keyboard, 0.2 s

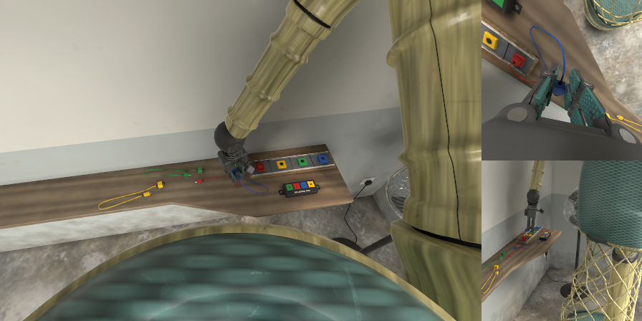R -20 668 420, 4 99 12, -87 9 -49, 21. Head 1 55. Camera 847, 0 81 58, 100 0 0

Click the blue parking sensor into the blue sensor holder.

> d25 r26 s22 k4 e13 l2 x21
